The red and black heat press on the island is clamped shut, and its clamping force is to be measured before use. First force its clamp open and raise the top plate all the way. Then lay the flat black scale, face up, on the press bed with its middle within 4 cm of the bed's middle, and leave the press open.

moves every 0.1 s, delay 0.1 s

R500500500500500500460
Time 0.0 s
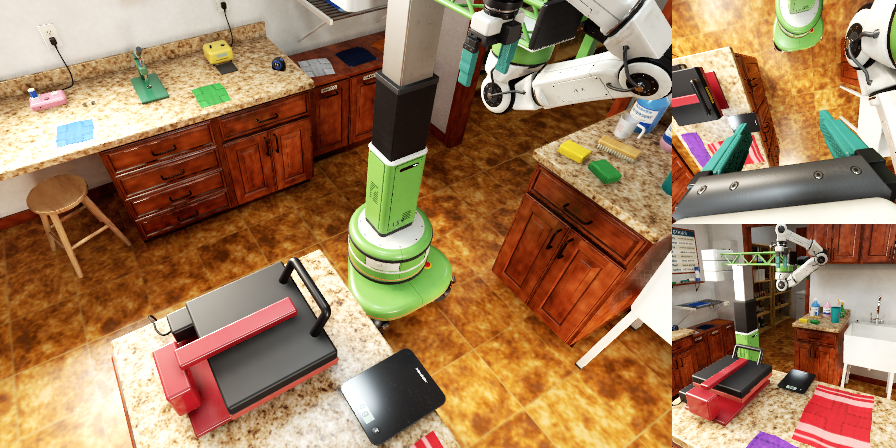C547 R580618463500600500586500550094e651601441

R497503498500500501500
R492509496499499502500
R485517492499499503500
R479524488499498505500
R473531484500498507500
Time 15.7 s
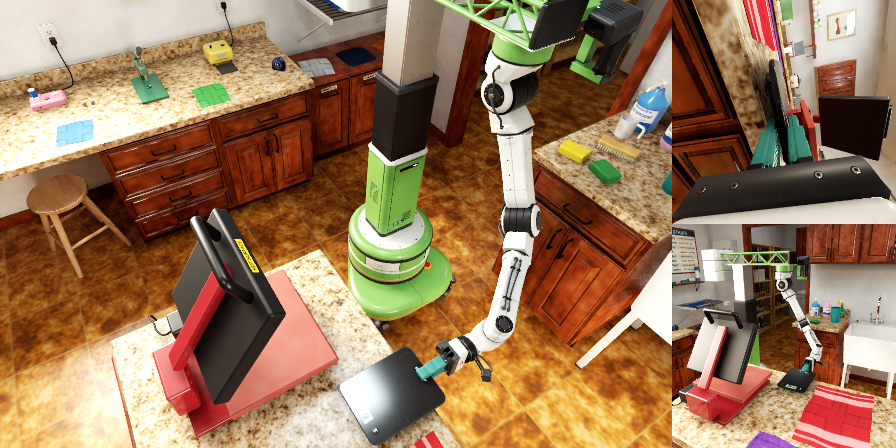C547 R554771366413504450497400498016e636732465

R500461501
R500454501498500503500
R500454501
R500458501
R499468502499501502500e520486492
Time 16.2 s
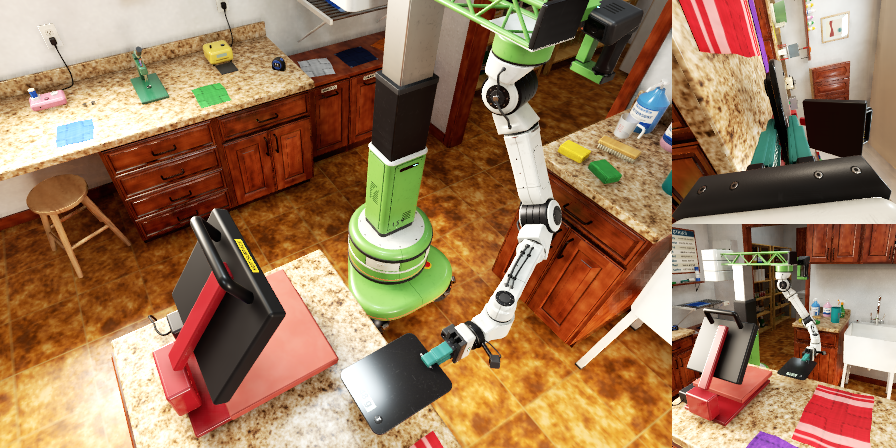C547 R555751366414502450498400499016e648728466

R499478502e512490495
R500488501e504497499
Re499502503
Re497505504
R499498500e497504504
Re496505505
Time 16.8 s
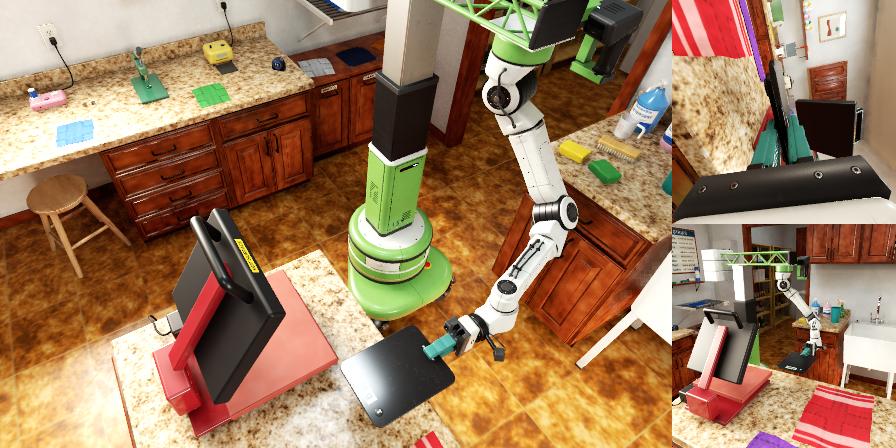C547 R555743366413502450498400499016e655722462

Re496505505
Re497504504
Re498504504
Re497504504
Re497504505
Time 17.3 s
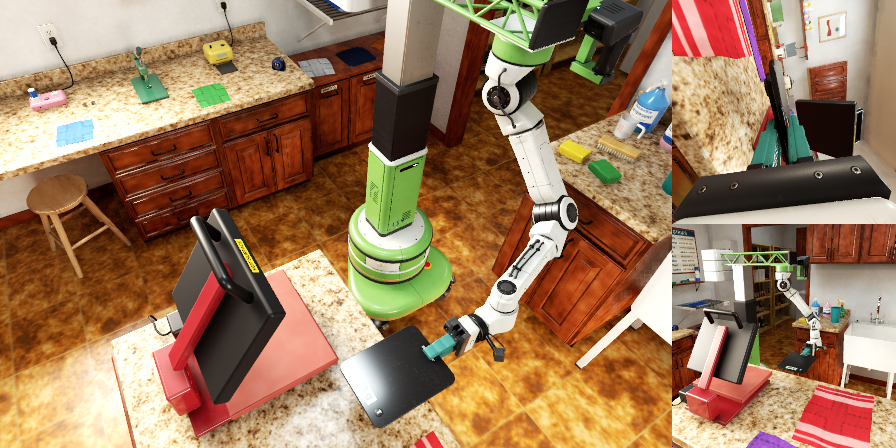C547 R555743366413502450498400499016e655722462

R499498501e497504505
R494498504e498503504
R488497509e498503503
R481497515e499501501
R474497519e499498497
R467496523e499492490
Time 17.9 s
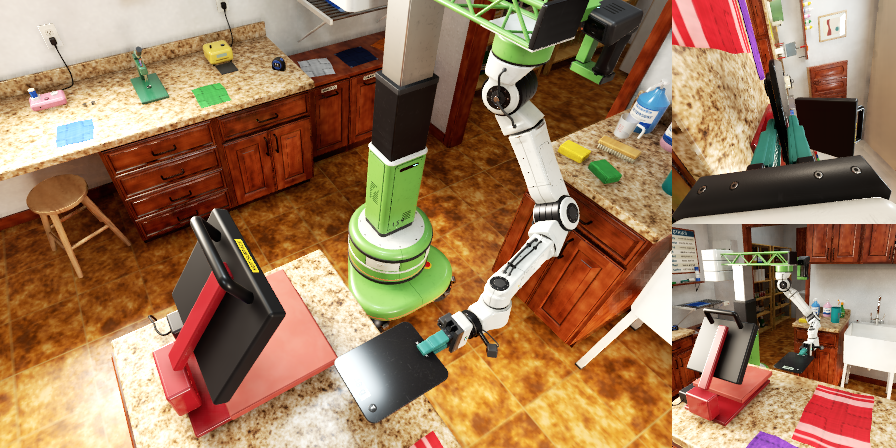C547 R550743369413502450498400499016e656721461

R462496526e495489484
R460497528e491487480
R458497528e488486478
R452494529e482485475
R445490530e476484472
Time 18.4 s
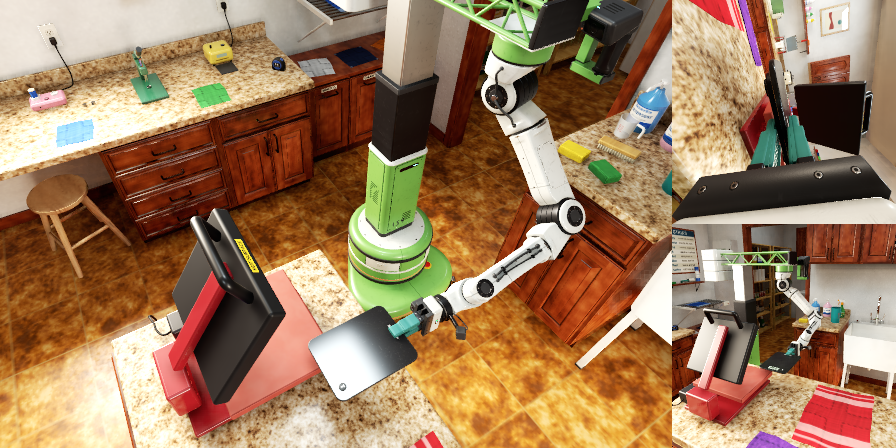C547 R534744381413503451497400499016e653716453

R440489527e468485471
R437491524e462487472
R435496520e456489475
R435502519499493498500e452492479
R440506519e455495485
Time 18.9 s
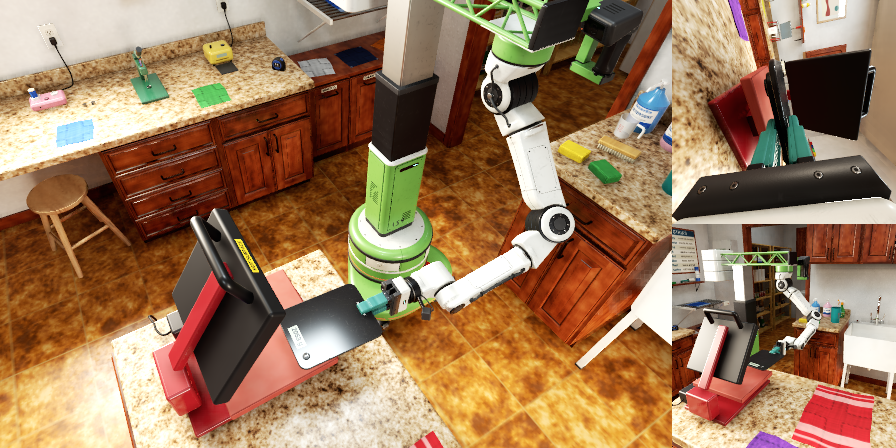C547 R513741395411499455501400499016e641714444

R450507520e464497492
R465504516e478498498
R475504511e486499501
R479506509e482543546
R484507506499499502500e483564578
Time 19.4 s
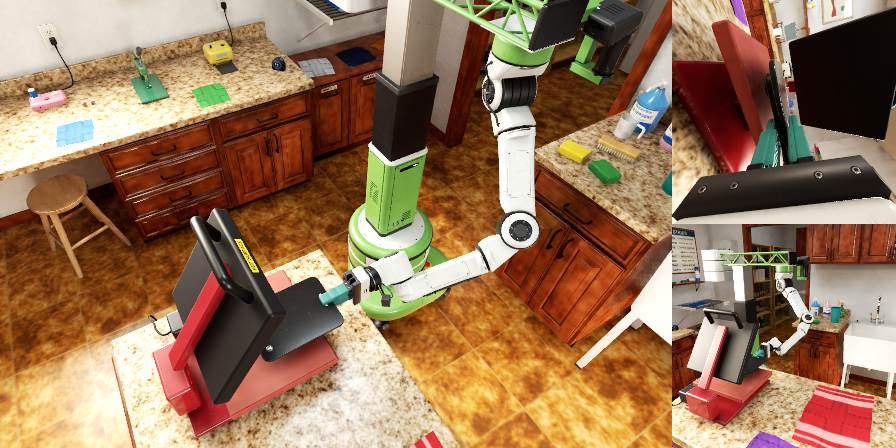C547 R491745403413503451497400499016e619715441

R493513501
R497517497
R498513498
R498505500500500500518e495507512
R499504500e506507511
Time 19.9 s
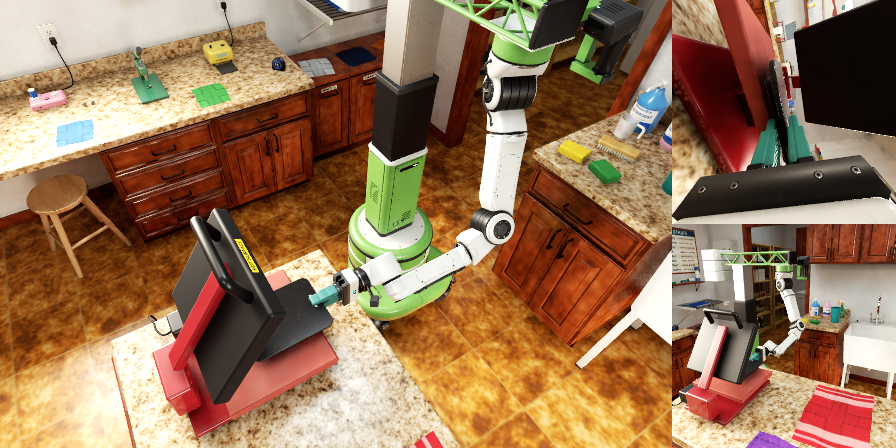C547 R485749405414502450498400499016e613731460

Re508503505
Re509499498
Re509499497
Re508499498
Re508499498
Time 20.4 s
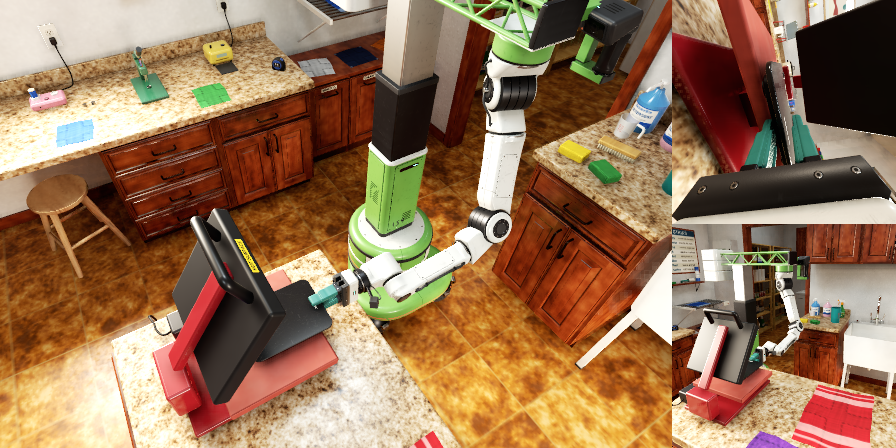C547 R485750405413503450497400499030e612733463

Re509499497
Re509499497
Re509499497
Re509499497
Re509499497
Re509499497
Re509499497
Re509499497
Re509499497
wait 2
R506500504
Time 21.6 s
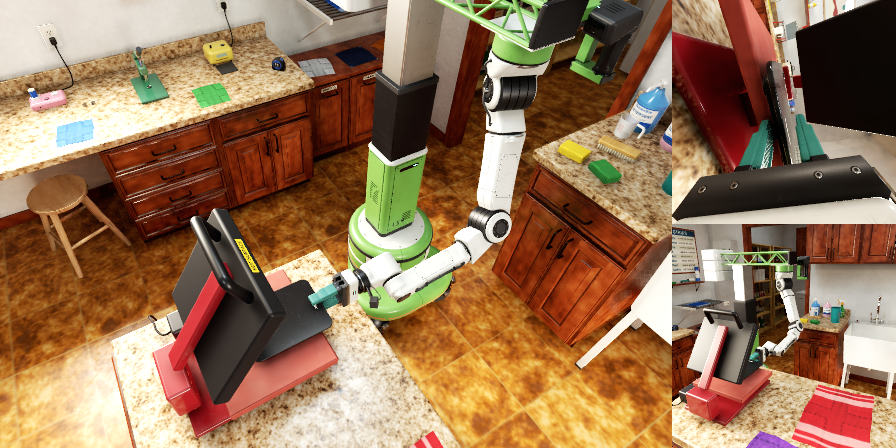C547 R485751405413503450498400499034e612733463

R514499508
R520498512500500501500
R521496513
R514488509
R505482502
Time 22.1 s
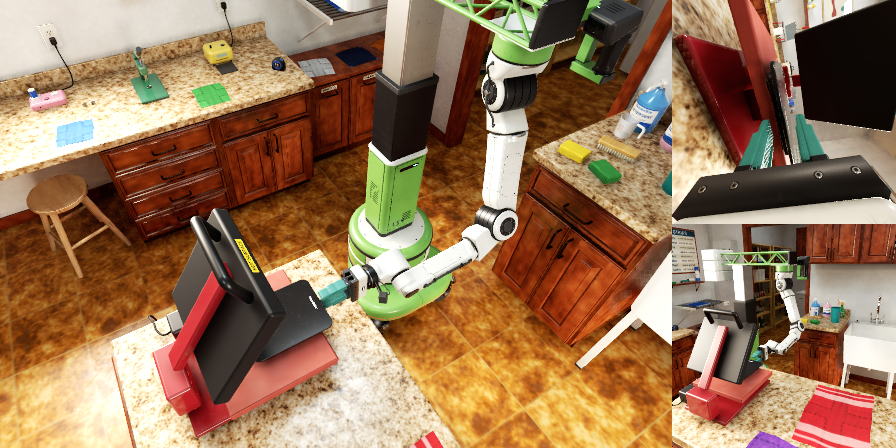C547 R492750410413502450498400499034e620735468

R494486496
R486493492
R483498491
R483499491
R483499490
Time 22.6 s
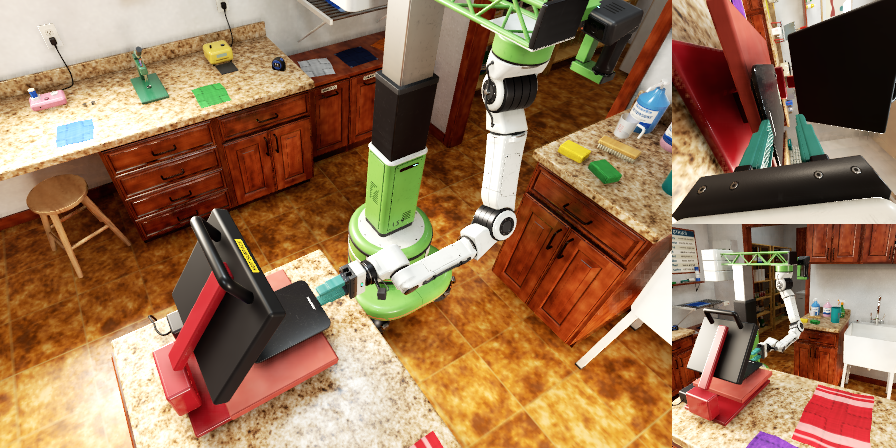C547 R490745408413502450498400499034e617735467

R481499489
R482499489
R483500490
R484501491
R486501492
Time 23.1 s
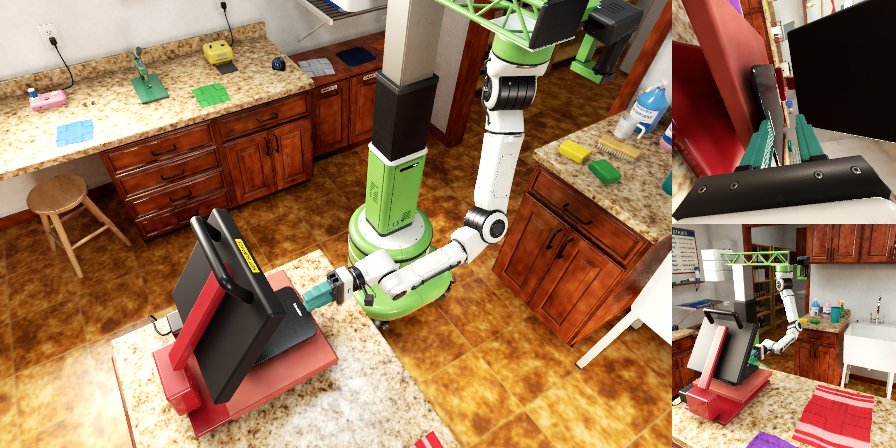C547 R480744403413502450498400499034e608732462

R491500495
R495500497
hold
hold
hold
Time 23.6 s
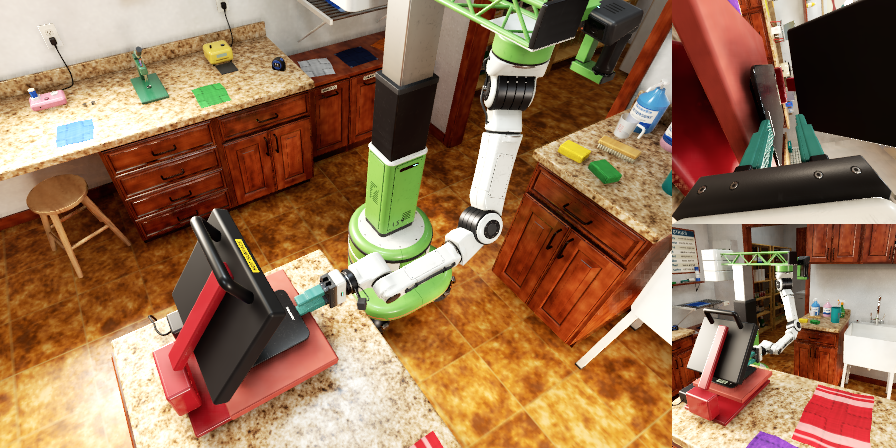C547 R477744400413502450498400499034e604730459

hold
R505500503
R511500506
R519499511
R524498514499500500540
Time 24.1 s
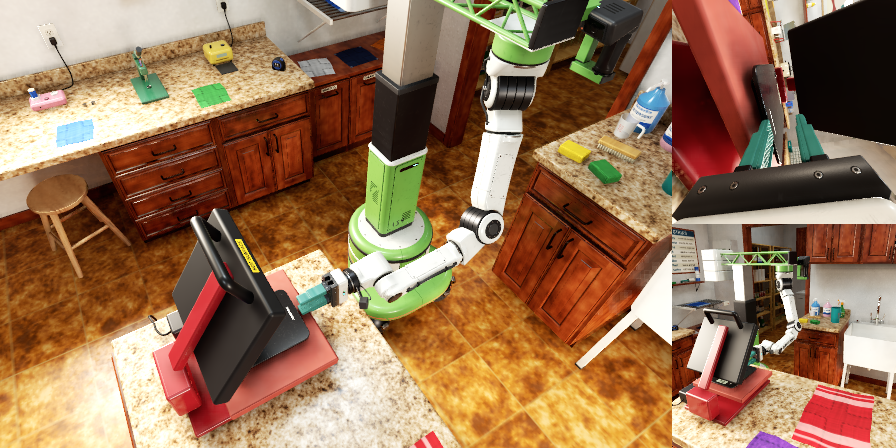C547 R479745402413502450498400499034e606731461

R529497517499500500540
R531496518500500500540
R530495518500500500540
R525495516500500500540
R519496511500500500540
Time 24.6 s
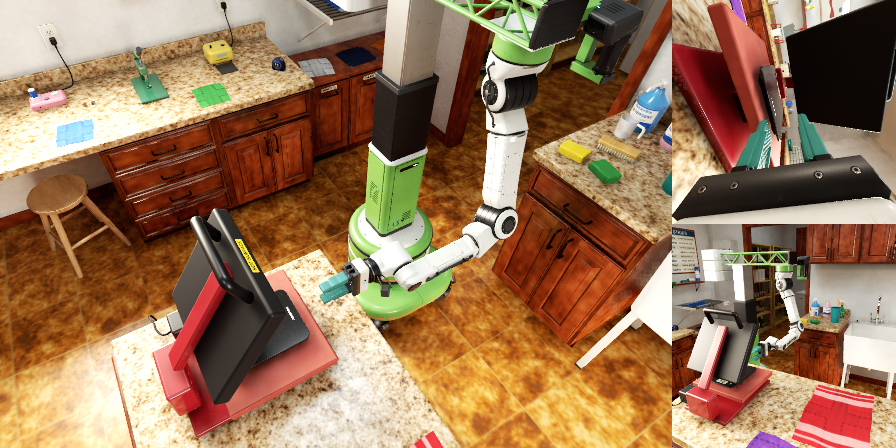C547 R493743410414502450498400499044e621737471

R513497508500500500540
R506499504500500500533
hold
hold
hold
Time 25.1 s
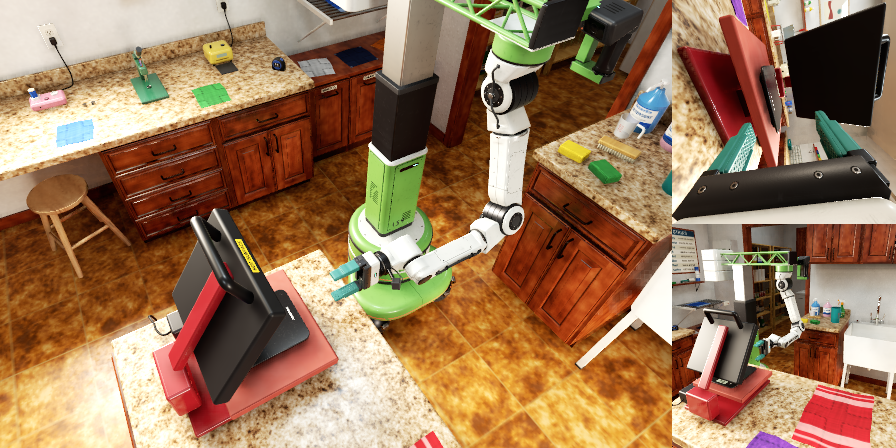C547 R499742414414502449498400499089e627738476

hold
hold
hold
hold
R500499500
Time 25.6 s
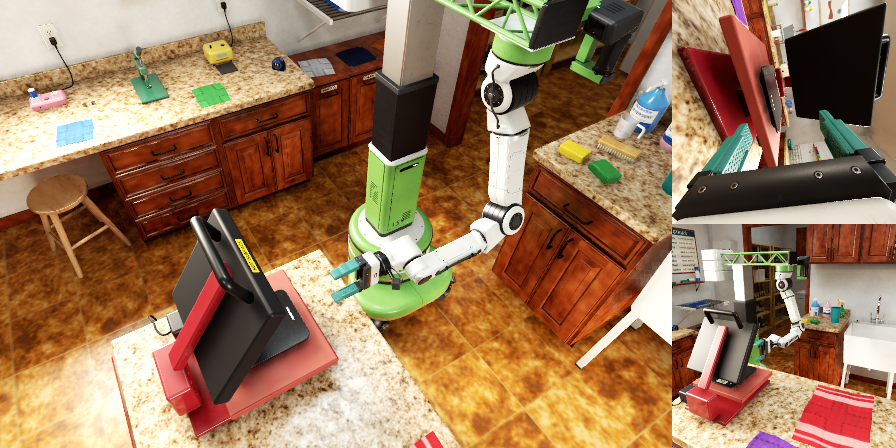C547 R499742414414502449498400499094e627738475

hold
hold
hold
hold
hold
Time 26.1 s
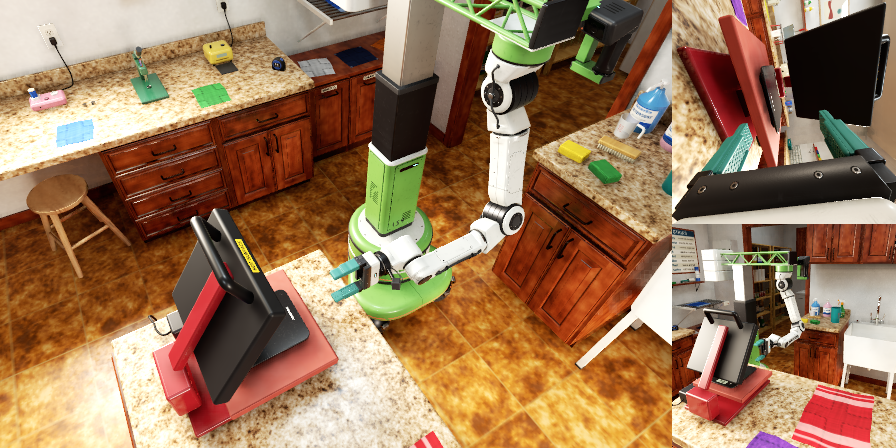C547 R499742414414502449498400499094e627738475

done
